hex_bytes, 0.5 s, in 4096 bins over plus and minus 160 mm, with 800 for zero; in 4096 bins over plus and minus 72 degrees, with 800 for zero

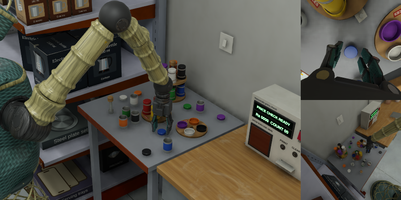R 64 1190 1740, 0 100 0, 95 0 -32, 55. Base. Camera 1223, 0 51 86, 100 -1 0

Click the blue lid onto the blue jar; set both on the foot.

7FF80A88C800800800825800800800
